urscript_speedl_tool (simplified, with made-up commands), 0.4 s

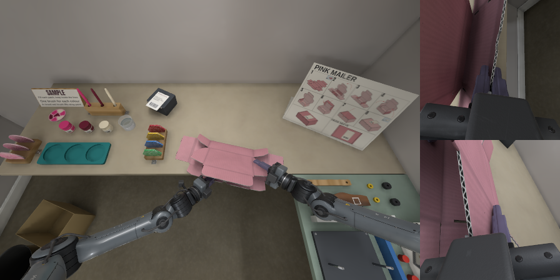R 212 694 248, -69 34 64, 21 -75 62, 11. L 25 733 203, 65 39 65, -11 90 -43, 7. Base. Head 0 62. Camera 753, 0 88 47, 100 0 0

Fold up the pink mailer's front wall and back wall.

right: speedl(in_tool([-0.001, -0.003, 0.000, 0.00, 0.00, 0.00]), a=5)
right: rq_move(255)
left: speedl(in_tool([0.000, 0.000, 0.000, 0.00, 0.00, 0.00]), a=5)
left: rq_move(255)
set_base([0.000, 0.000, 0.000])
set_head([0.00, 0.00])
